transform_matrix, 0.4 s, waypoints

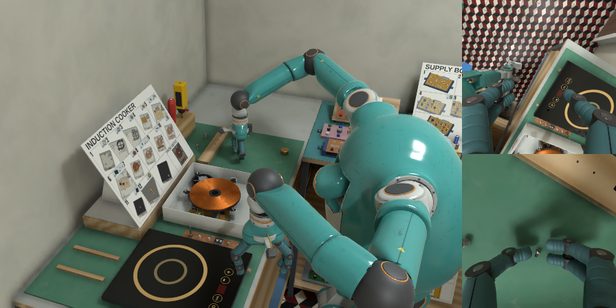R 428 -433 18, 0 0 -100, 26 -97 0, 19, tips 0 -19 130, 12 18 131, -12 18 130. L 341 292 198, -1 0 -100, 98 18 -1, 78, tips 0 48 146, 12 -47 147, -12 -47 147. Base. Camera 366 1004 976, 5 -83 -55, -100 -7 1
right matrix: 0.965 0.262 0.004 0.428 0.262 -0.965 0.000 -0.433 0.004 0.001 -1.000 0.018; gripper: 0.019; thumb: 0.000 -0.019 0.130; index: 0.012 0.018 0.131; middle: -0.012 0.018 0.130
left matrix: -0.183 0.983 -0.013 0.341 0.983 0.183 -0.002 0.292 0.000 -0.013 -1.000 0.198; gripper: 0.078; thumb: 0.000 0.048 0.146; index: 0.012 -0.047 0.147; middle: -0.012 -0.047 0.147
base: 0.000 0.000 0.000

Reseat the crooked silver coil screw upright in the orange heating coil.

right matrix: 0.966 0.259 0.010 0.428 0.259 -0.966 0.000 -0.433 0.010 0.002 -1.000 0.012; index: 0.012 0.017 0.131; middle: -0.012 0.018 0.131
left matrix: -0.185 0.983 -0.015 0.341 0.983 0.185 -0.001 0.292 0.002 -0.014 -1.000 0.198; thumb: 0.000 0.049 0.146; middle: -0.012 -0.048 0.147
